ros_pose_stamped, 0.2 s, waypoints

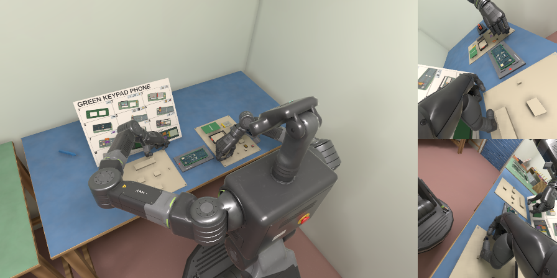R 367 -125 6, -2 0 -100, -1 100 0, 4, tips 17 33 106, 18 61 108, 6 44 74, -10 40 66, -22 39 60. L 533 144 32, 0 0 -100, -9 100 0, 29, tips 16 -16 107, 16 -78 108, 6 -44 74, -10 -40 66, -22 -39 60. Base. Camera -212 437 1015, 53 -41 -74, -54 -84 9
right_pose: {position: {x: 0.3674, y: -0.1251, z: 0.0057}, orientation: {x: 0.007, y: -1.000, z: 0.002, w: 0.008}}
right_gripper: {position: 0.0045}
right_thumb: {thumb_x: 0.0175, thumb_y: 0.0329, thumb_z: 0.1064}
right_index: {index_x: 0.0183, index_y: 0.0611, index_z: 0.1079}
right_middle: {middle_x: 0.0065, middle_y: 0.0436, middle_z: 0.0738}
right_ring: {ring_x: -0.0100, ring_y: 0.0401, ring_z: 0.0658}
right_little: {little_x: -0.0217, little_y: 0.0388, little_z: 0.0597}
left_pose: {position: {x: 0.5326, y: 0.1442, z: 0.0320}, orientation: {x: 0.043, y: -0.999, z: 0.000, w: 0.001}}
left_gripper: {position: 0.0295}
left_thumb: {thumb_x: 0.0156, thumb_y: -0.0163, thumb_z: 0.1068}
left_index: {index_x: 0.0161, index_y: -0.0779, index_z: 0.1079}
left_middle: {middle_x: 0.0062, middle_y: -0.0435, middle_z: 0.0738}
left_ring: {ring_x: -0.0100, ring_y: -0.0402, ring_z: 0.0660}
left_little: {little_x: -0.0217, little_y: -0.0392, little_z: 0.0596}
base: {forward: 0.0000, left: 0.0000, turn_left: 0.000}

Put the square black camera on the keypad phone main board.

right_pose: {position: {x: 0.3675, y: -0.1249, z: 0.0059}, orientation: {x: 0.007, y: -1.000, z: 0.002, w: 0.008}}
right_gripper: {position: 0.0000}
right_thumb: {thumb_x: 0.0175, thumb_y: 0.0379, thumb_z: 0.1064}
right_index: {index_x: 0.0183, index_y: 0.0561, index_z: 0.1079}
right_middle: {middle_x: 0.0065, middle_y: 0.0435, middle_z: 0.0735}
right_ring: {ring_x: -0.0101, ring_y: 0.0401, ring_z: 0.0657}
right_little: {little_x: -0.0215, little_y: 0.0388, little_z: 0.0599}
left_pose: {position: {x: 0.5324, y: 0.1442, z: 0.0321}, orientation: {x: 0.043, y: -0.999, z: 0.000, w: 0.001}}
left_gripper: {position: 0.0298}
left_thumb: {thumb_x: 0.0154, thumb_y: -0.0169, thumb_z: 0.1066}
left_index: {index_x: 0.0157, index_y: -0.0774, index_z: 0.1079}
left_middle: {middle_x: 0.0063, middle_y: -0.0431, middle_z: 0.0736}
left_ring: {ring_x: -0.0100, ring_y: -0.0401, ring_z: 0.0661}
left_little: {little_x: -0.0214, little_y: -0.0388, little_z: 0.0594}
base: {forward: 0.0001, left: -0.0002, turn_left: 0.000}
